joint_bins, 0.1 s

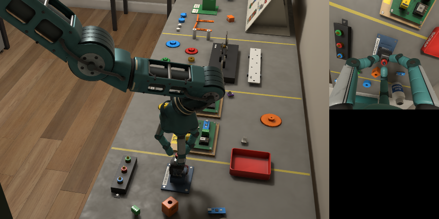R joints -20 36 40 20 -111 32, 460 176 96, 1 -1 -100, 99 -17 1, 28, tips 0 -22 152, 19 11 153, -20 11 153. Torso joints 842. Base. Camera 616 -597 839, -19 77 -61, 97 24 0

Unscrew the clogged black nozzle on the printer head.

132 116 150 144 140 167 49 128 128 128 128 128 128 128 128 128 128 128 128 128
